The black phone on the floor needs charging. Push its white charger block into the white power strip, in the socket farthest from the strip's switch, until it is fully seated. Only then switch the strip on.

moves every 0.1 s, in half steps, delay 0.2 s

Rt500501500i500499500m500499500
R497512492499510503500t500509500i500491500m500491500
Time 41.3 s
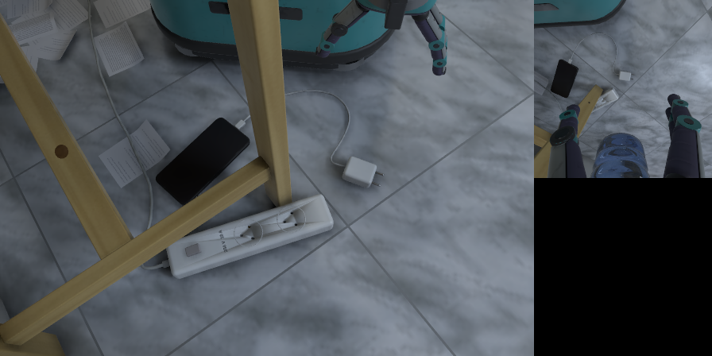C566 R523604329500600500598500482106t500437622i510562623m490562623e513488357

R489530481499524506500t500512500i500488500m500488500
R486542471497534507500t500511499i500489499m500489499
R484546470497536507500t500508499i500490499m500490499
R486546471496536508500t500507500i500490500m500490500
R484546472494536509500t500506500i500495500m500495500
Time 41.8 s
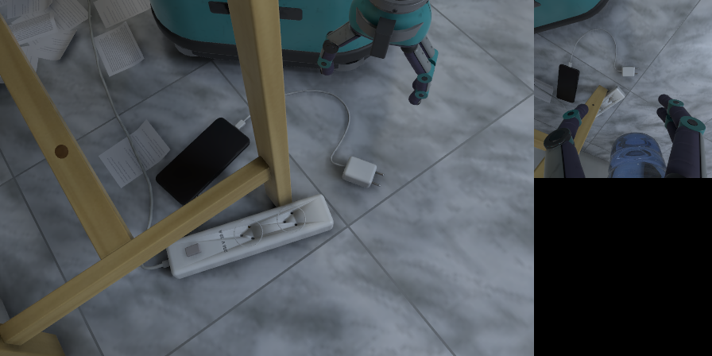C566 R521610324496600499593504464086t500449622i510549623m490549623e514494353

R484544472493536507500t500506500i500496500m500496500
R484544472493536507500t500501501i500494500m500494500
R485546474493536507500t500521499i500478498m500478498
R486544476493536507500t500502500i500499500m500499500
R486544476491536508500t500514498i500492500m500492500
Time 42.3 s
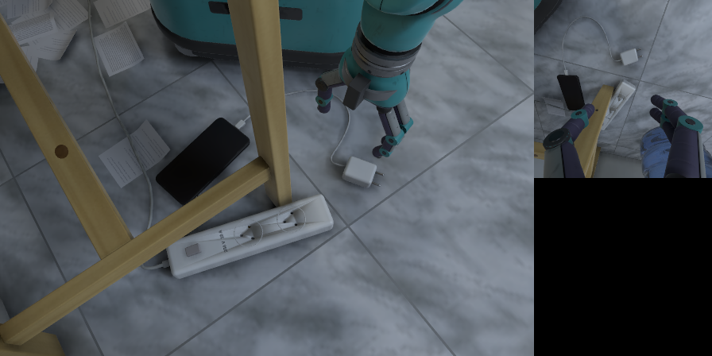C566 R516623317488599497575507435069t500456623i510539623m490539623e514507347

R484544477490534507500t500492499i500510500m500510500
R484544477488534508500
R483544478488534508500i500508500m500508500
R484544480488534508500
R485542481486534507500
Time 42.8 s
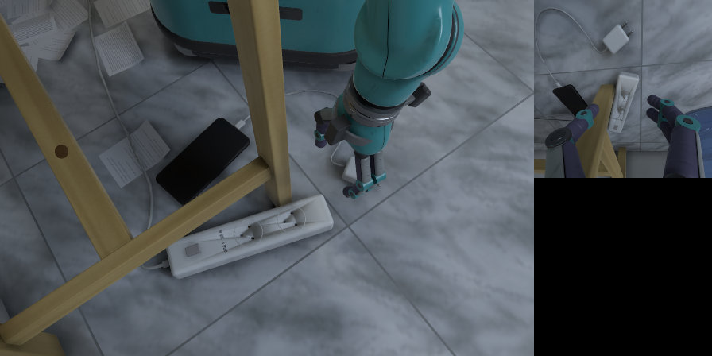C566 R512635310479598495549506413063t500460622i510538623m490538623e514521344

R488530486489524505500
R496512493495510503500
hold
hold
hold
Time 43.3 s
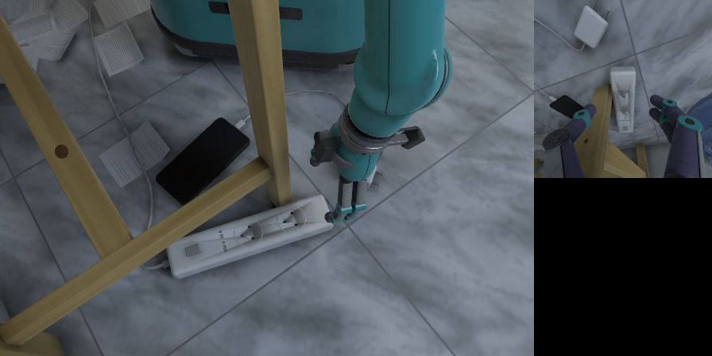C566 R509643307473596492529500404068t500458622i510540623m490540623e514532344

R500506500
R500520500e500520500
R500536500e500536500
R500544500e500544500
R500544500e500542500
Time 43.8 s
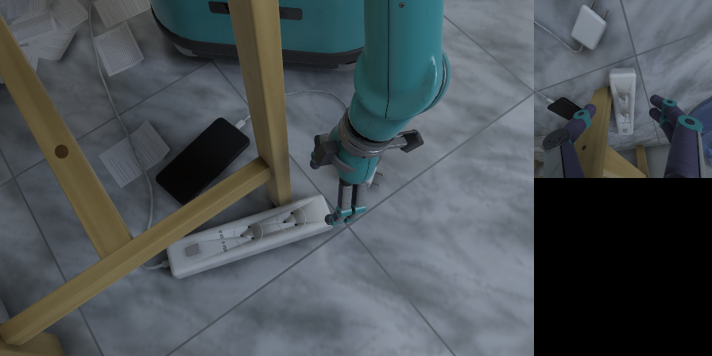C566 R509645307473596492530500405068t500458622i510540623m490540623e514534344

R500536500e499534498
R500520500
hold
hold
hold
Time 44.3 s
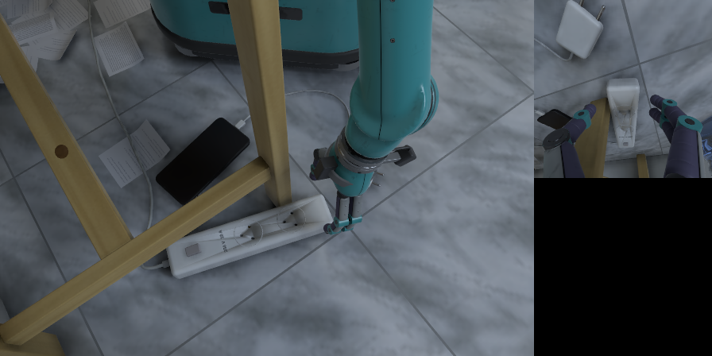C566 R509655307473596492530500405068t500458622i510540623m490540623e514544344

hold
R498518497
R496536493
R494542494
R491538497499500498500
R491528497
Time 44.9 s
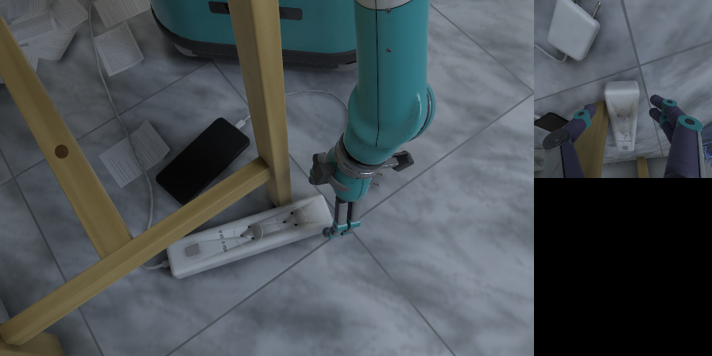C566 R508659306473596492530500405068t500458622i510540623m490540623e514548344

R495518496
R497510499
hold
hold
hold
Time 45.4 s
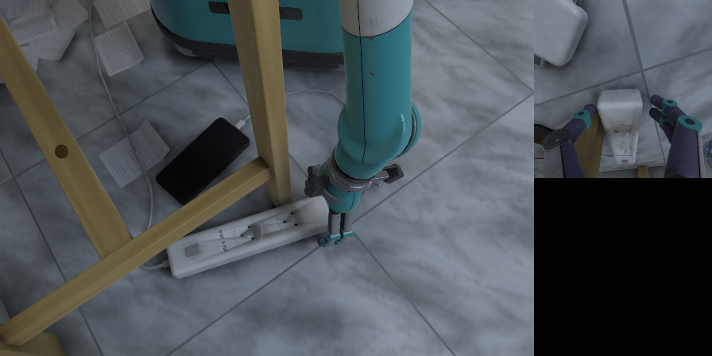C566 R507665305474596492530500405068t500458622i510540623m490540623e512556345

Rt500506500i500496500m500496500
Rt500507500i500495500m500495500
Ri500495500m500495500
Rt500502500i500495500m500495500
Rt500504500i500495500m500495500
Rt500505500i500495500m500495500
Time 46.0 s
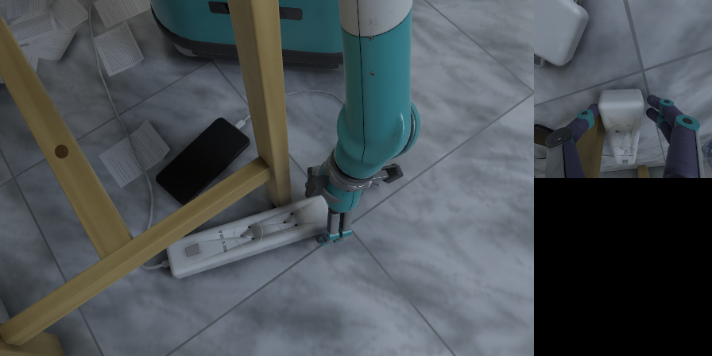C566 R507665305474596492530500405057t500464622i510536623m490536623e512555345

Ri500495500m500495500
Rt500499500i500499500m500499500
Rt500513498i500491499m500491499
Rt500526493i500481496m500481496
R503500501t500535487i500473493m500473493
R512500497i500473492m500473492
R523498494t500534487i500471492m500471492
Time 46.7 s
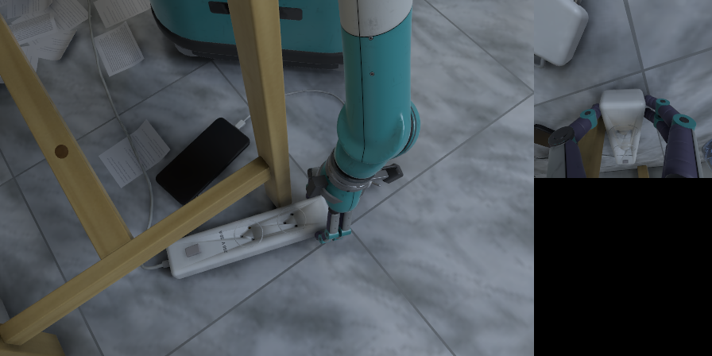C566 R507665305474596492530500405049t500468622i510531623m490531623e512555345

R529498493501498502500
R533500492
R533500492500498500500
R526498495
R514498496
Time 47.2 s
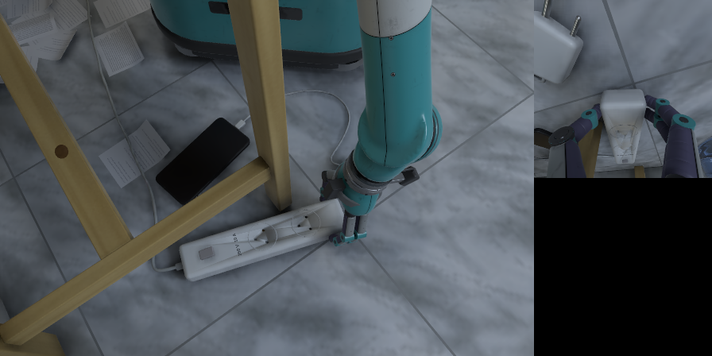C566 R513665304473596492530500405047t500469621i510531623m490531623e516558346

R503500498502498499500
hold
R500500500
Rt500526492i500478495m500478495
R500498500t500509498i500492499m500492499
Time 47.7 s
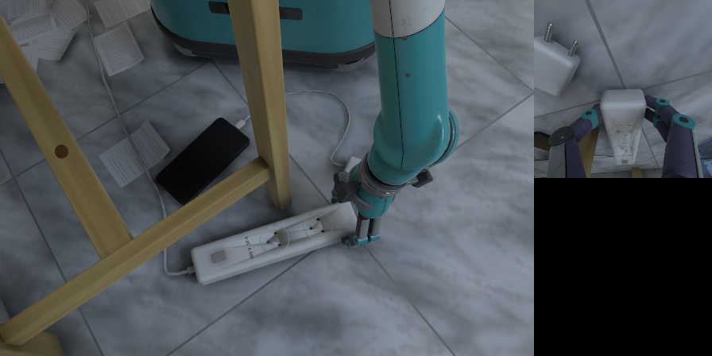C566 R516665303474596492531501405047t500469621i510531623m490531623e517560347

Rt500499500i500501500m500501500
R499498498t500498500i500502500m500502500
R502492499t500498500i500503500m500503500
R509464503t500497500i500504500m500504500
R518436509498502497500t500494500i500506500m500506500
R524440518497506485500i500504500
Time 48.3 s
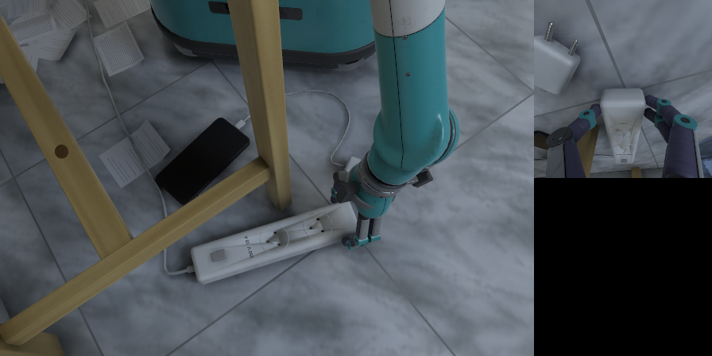C566 R516665303474596492531501405053t500466622i510534623m490533623e517559347

R526460524496512476500m500503500
R523478528493514471500t500499501
R520490530491516472500
R516498530489516473500
R514504532489516473500
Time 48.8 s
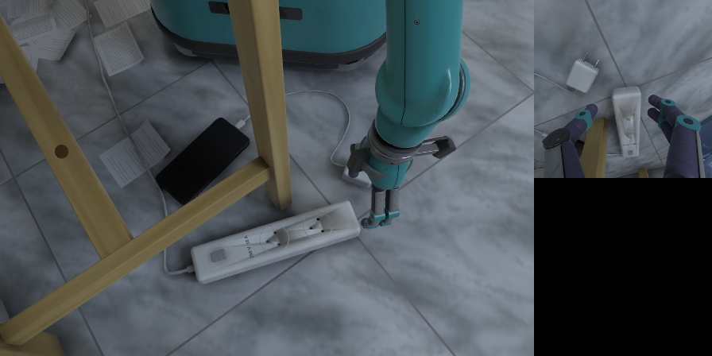C566 R523652308488599489524492403064t500460622i510538623m490538623e518539345

R512508533491516475500
R510510532489514476500
R507512532489516473500
R506512527493518471500
R504512521494518470500
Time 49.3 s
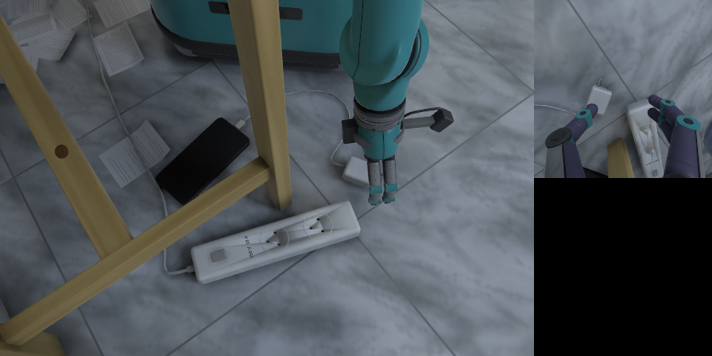C566 R527653316510597479506479402064t500460623i510538623m490538623e516535345

R501512516496516469500
R496512515499514467500
R491510516503514464500
R487508513505514465500
R486504507507512467500
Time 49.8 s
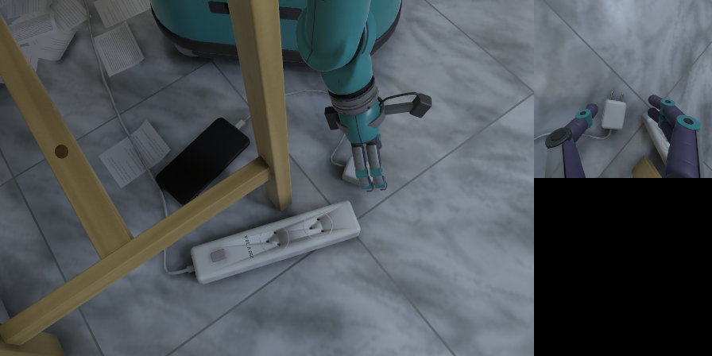C566 R528656321532590472484476404064t500460623i510538623m490538623e508539342

R484502506507510467500
R482500505508510466500
R476498504508510466500
R474498501508510468500
R483498499505506479500
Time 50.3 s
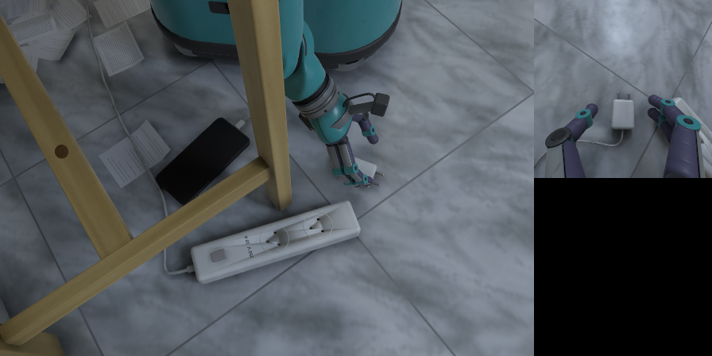C566 R524657324556578472467490406064t500460623i510538623m490538623e492547341

hold
R498500501
hold
R500504500t500504500i500496500m500496500
R502520499i500495500m500495500
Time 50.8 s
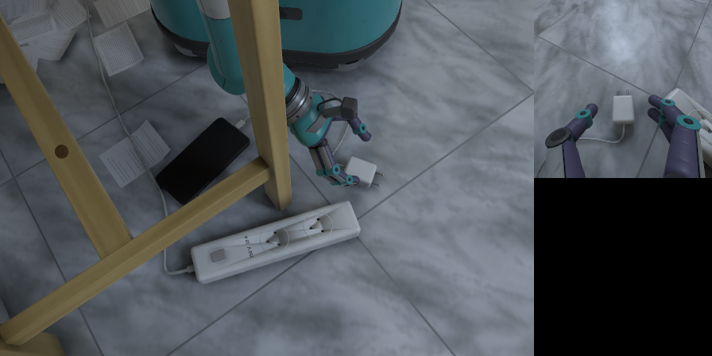C566 R521657324567569472462500407064t500460623i510538623m490538623e483551342

R504536499501500502500t500504500i500495500
R504540499t500504500i500495500m500495500
R502534499t500504500
R502524499t500508499i500494499m500494499
R502516499t500502500i500499500m500498500
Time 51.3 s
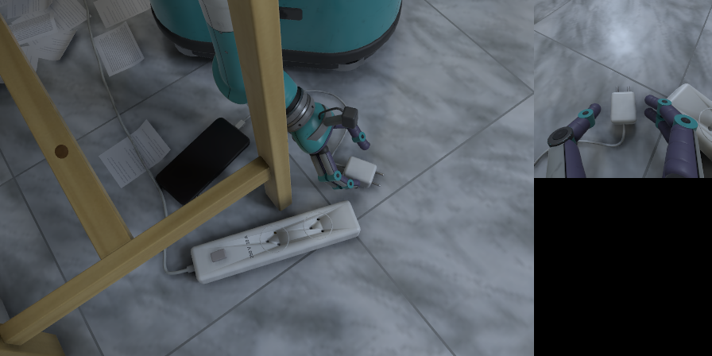C566 R521662324566570473462500407055t500464623i510534623m490534623e484558343

hold
R500502500
Rt500499500
hold
Rt500505500i500496500m500496500
Ri500495500m500495500
Rt500505500i500495500m500495500
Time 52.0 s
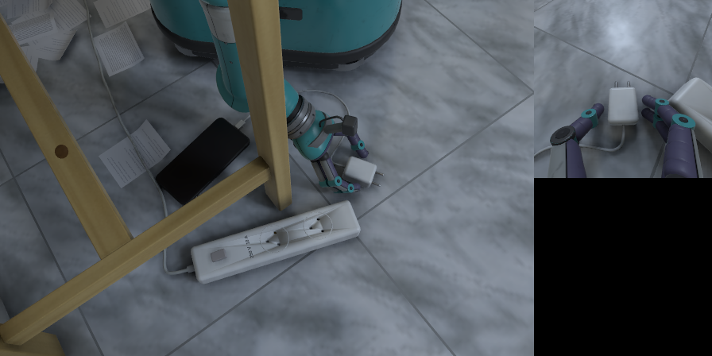C566 R522667324566570473462500407048t500468622i510531623m490530623e485561344

Rt500506500i500495500m500495500
Rt500506500i500495500m500495500
Rt500506500i500495500m500495500
Rt500501500i500498500m500499500
Rt500520492i500485495m500485495
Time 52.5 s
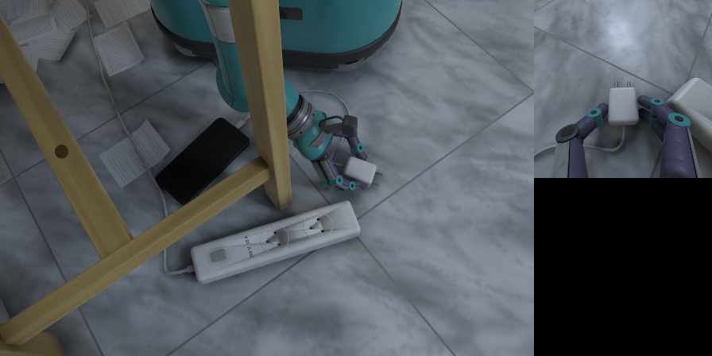C566 R522667324566570473462500407035t500475623i510525623m490525623e485561344

Rt500537478i500471487m500470487
Rt500546464i500461479m500461479
R500496500t500544466
R501478502499500503500i500461478m500461478
R505460504501500509500m500460478
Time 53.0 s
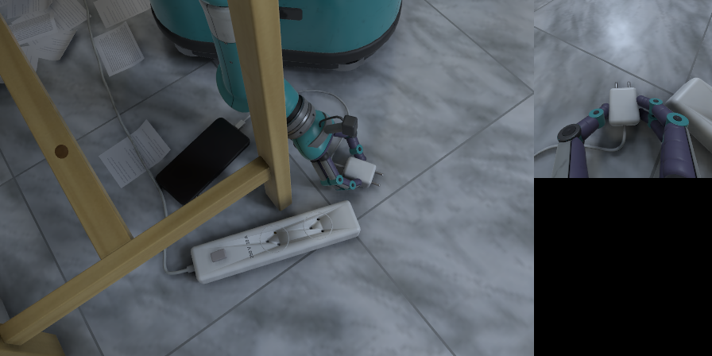C566 R522667324566570473462500407029t500479622i510523623m490523623e485561344

R509466503501498519500
R513480501500496529500
R511488498501492533500
R507488493502490535500
R504486488502490535500
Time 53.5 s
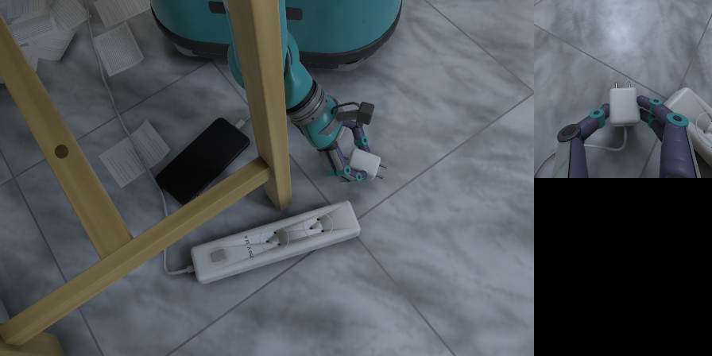C566 R523660325556578473464494407028t500480621i510523623m490523623e491550341

R502484484503490534500
R498486487503490534500
R495486489505488533500
R492486484505488533500
R492484477503488534500
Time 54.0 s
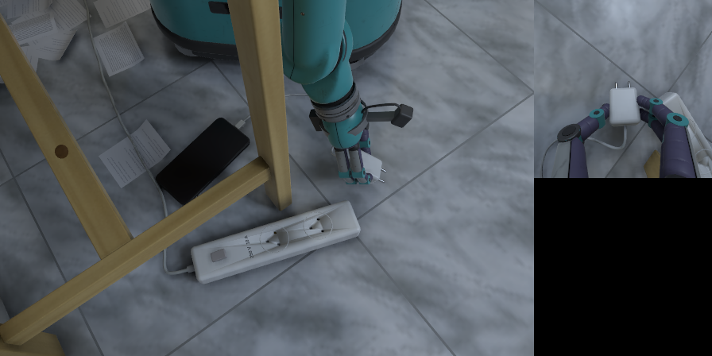C566 R524657322531593479476487404028t500480621i510523623m490523623e505539342

R490484478503488534500
R487484477502488532500
R488484475502486532500
R488482472503486534500
R487484473505488533500
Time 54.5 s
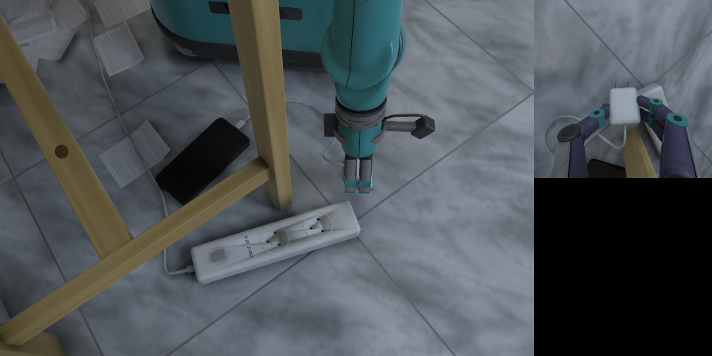C566 R521653317506599484490485402028t500480621i510523623m490523623e513534344

R485486474505488533500
R485488474503486534500
R483488475503488534500
R483490475503488534500
R482494476502486535500
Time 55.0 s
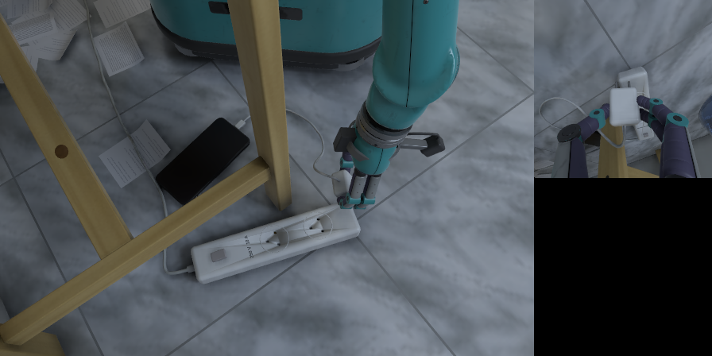C566 R516649309475596487509489401028t500480621i510523623m490523623e519536346

R483496478501486533500
R484496480502486532500
R485502481501488531500
R487506484501488526500t500542468i500460478
R493508493499492517500
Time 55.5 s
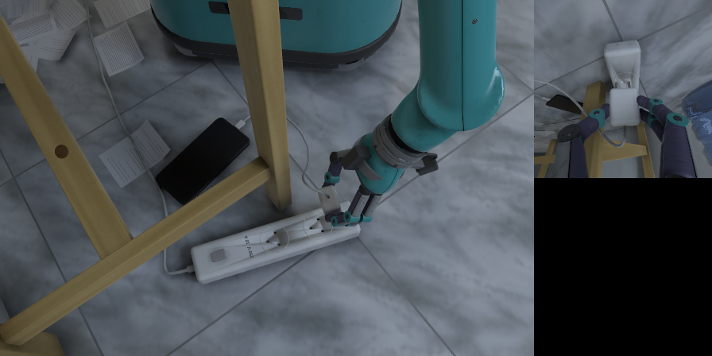C566 R510647303448584484524497403028t500480621i510523623m490523623e524546347

R497510499
R500510500
R500506500
R500504500
hold
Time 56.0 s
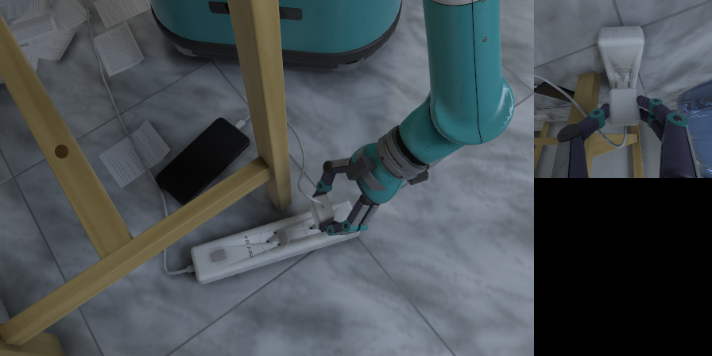C566 R508649301439577481529500404028t500480621i510523623m490523623e525555349

hold
hold
R498504501497498499500
R498508501493496497500
R498512501
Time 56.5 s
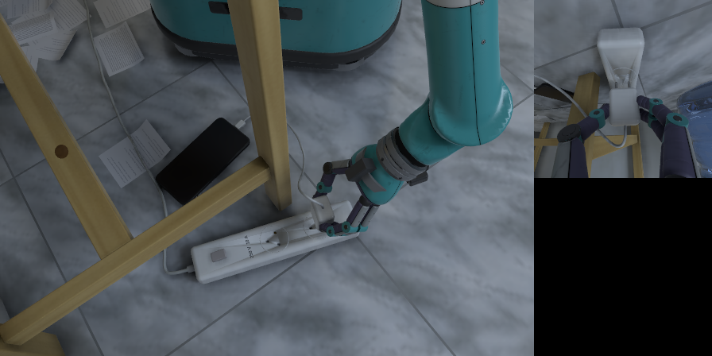C566 R508650301439577481529500404028t500480621i510523623m490523623e525555349

R500514500
R500514500
R500510500
R500504500
hold
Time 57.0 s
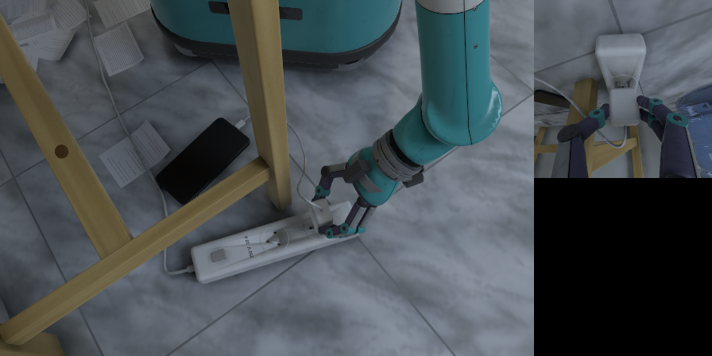C566 R508653301440577478531497405028t500480621i510523623m490523623e525557350

hold
R500504500
R500510500
R500514500
R498514501
R498514501
